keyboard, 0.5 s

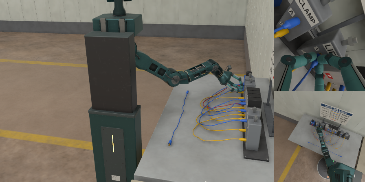R 607 762 1713, 81 53 -26, -1 -42 -91, 7, tips 0 -16 152, 4 2 147, -13 8 152. Base. Camera 874, -1 40 91, 100 4 0

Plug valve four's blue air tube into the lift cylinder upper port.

> z16 thumb 0 -8 1 index 11 7 3 middle -6 5 1
